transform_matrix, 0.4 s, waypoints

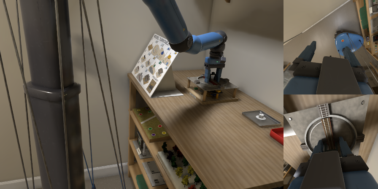R 599 -422 949, 0 0 -100, 64 -77 0, 54. L 338 416 974, 0 0 -100, 0 -100 0, 94. Base. Camera -678 -551 1367, 85 36 -39, 40 -92 4
right matrix: 0.767 0.642 -0.003 0.599 0.642 -0.767 0.000 -0.422 -0.002 -0.002 -1.000 0.949; gripper: 0.054
left matrix: 1.000 0.000 0.000 0.338 0.000 -1.000 0.002 0.416 0.000 -0.002 -1.000 0.974; gripper: 0.094
base: 0.000 0.000 0.000

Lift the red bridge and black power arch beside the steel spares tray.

right matrix: 0.767 0.642 -0.002 0.599 0.642 -0.767 0.000 -0.423 -0.001 -0.001 -1.000 0.950; gripper: 0.029
